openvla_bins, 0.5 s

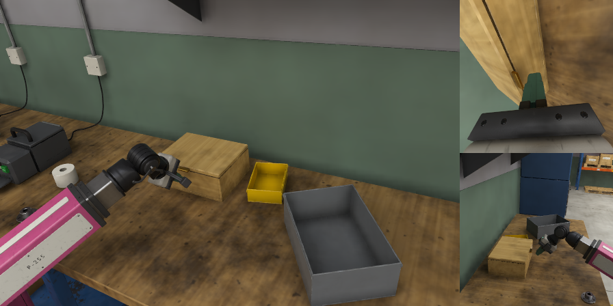R -169 80 1241, 38 34 86, -32 92 -22, 0. Camera 795, -9 -85 -52

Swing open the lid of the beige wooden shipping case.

139 123 140 127 127 130 0
